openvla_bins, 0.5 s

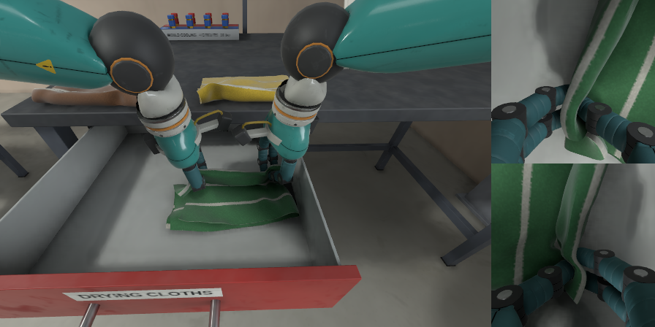R 51 16 401, -9 58 81, -32 -79 53, 0, tips 0 -6 145, 12 8 148, -12 10 146. L -89 24 395, 7 54 84, 33 78 -54, 0, tips 0 9 145, 12 -5 147, -12 -7 145. Base. Head 0 42. Camera 1040, 0 -74 -67

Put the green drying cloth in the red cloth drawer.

128 128 130 130 128 128 0 128 128 128 128 128 128 128 128 128 128 128 131 130 128 128 0 128 128 128 128 128 128 128 128 128 128 128 128 128 128
